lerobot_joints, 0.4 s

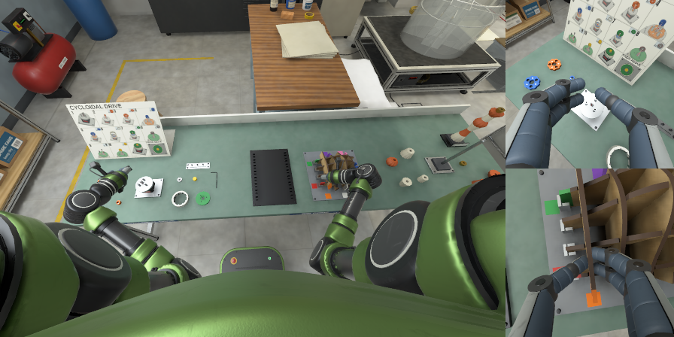R joints 39 -2 95 -138 96 -132, 472 -405 77, 43 -10 -90, -5 -99 9, 0, tips 0 -8 144, 12 9 146, -12 9 146. L joints 51 -8 121 53 -81 61, 458 506 256, 63 44 -64, 57 -82 0, 13, tips 0 15 145, 12 -14 146, -12 -14 146. Torso joints 834. Base. Camera 96 -4 921, 46 -3 -89, -6 -100 0
{"right_j1.pos": 38.6, "right_j2.pos": -1.7, "right_j3.pos": 95.2, "right_j4.pos": -138.0, "right_j5.pos": 96.2, "right_j6.pos": -132.5, "right_grip.pos": 0, "right_thumb_x.pos": 0.0, "right_thumb_y.pos": -8.1, "right_thumb_z.pos": 144.4, "right_index_x.pos": 11.5, "right_index_y.pos": 8.7, "right_index_z.pos": 145.8, "right_middle_x.pos": -11.5, "right_middle_y.pos": 8.9, "right_middle_z.pos": 145.9, "left_j1.pos": 51.4, "left_j2.pos": -8.1, "left_j3.pos": 121.3, "left_j4.pos": 52.5, "left_j5.pos": -81.1, "left_j6.pos": 61.4, "left_grip.pos": 10, "left_thumb_x.pos": 0.0, "left_thumb_y.pos": 15.5, "left_thumb_z.pos": 145.1, "left_index_x.pos": 11.5, "left_index_y.pos": -14.4, "left_index_z.pos": 146.4, "left_middle_x.pos": -11.5, "left_middle_y.pos": -14.4, "left_middle_z.pos": 146.4, "t1.pos": 834.1, "forward.pos": 0.0, "left.pos": 0.0, "turn_left.pos": 0.0}

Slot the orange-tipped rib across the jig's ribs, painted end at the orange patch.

{"right_j1.pos": 38.6, "right_j2.pos": -1.6, "right_j3.pos": 94.2, "right_j4.pos": -138.0, "right_j5.pos": 95.6, "right_j6.pos": -133.2, "right_grip.pos": 0, "right_thumb_x.pos": 0.0, "right_thumb_y.pos": 11.1, "right_thumb_z.pos": 134.3, "right_index_x.pos": 11.5, "right_index_y.pos": -11.0, "right_index_z.pos": 135.0, "right_middle_x.pos": -11.5, "right_middle_y.pos": -8.4, "right_middle_z.pos": 137.3, "left_j1.pos": 51.3, "left_j2.pos": -8.1, "left_j3.pos": 121.3, "left_j4.pos": 52.5, "left_j5.pos": -81.1, "left_j6.pos": 61.5, "left_grip.pos": 10, "left_thumb_x.pos": 0.0, "left_thumb_y.pos": 15.7, "left_thumb_z.pos": 145.2, "left_index_x.pos": 11.5, "left_index_y.pos": -14.0, "left_index_z.pos": 146.2, "left_middle_x.pos": -11.5, "left_middle_y.pos": -14.0, "left_middle_z.pos": 146.2, "t1.pos": 834.1, "forward.pos": -0.1, "left.pos": -0.2, "turn_left.pos": 0.0}
